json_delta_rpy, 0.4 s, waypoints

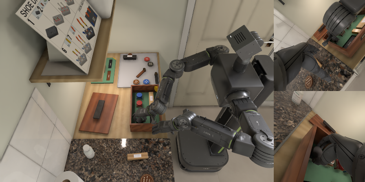R 599 143 56, 8 -2 -100, 97 -23 8, 36, tips 12 14 104, 20 63 106, 5 63 106, -8 36 47, -18 35 43. L 468 285 191, 0 0 -100, -97 25 0, 81, tips 13 10 103, 18 -89 104, 3 -90 105, -11 -90 102, -24 -88 86. Base. Camera 576 732 1088, 3 -63 -78, -100 -1 -3

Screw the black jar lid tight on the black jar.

{"right": {"position": {"x": 0.4, "y": -0.6, "z": 15.7}, "rotation": {"roll": -0.6, "pitch": -1.5, "yaw": 15.2}, "grip": 0.58, "thumb": {"thumb_x": 1.0, "thumb_y": -5.4, "thumb_z": 0.0}, "index": {"index_x": 0.0, "index_y": 5.4, "index_z": 0.0}, "middle": {"middle_x": 0.0, "middle_y": 5.1, "middle_z": 0.1}, "ring": {"ring_x": 0.0, "ring_y": -2.0, "ring_z": 3.0}, "little": {"little_x": 1.0, "little_y": -2.0, "little_z": 2.0}}, "left": {"position": {"x": 0.0, "y": 0.3, "z": 0.0}}, "base": {"forward": 0.0, "left": 0.1, "turn_left": 0.0}}
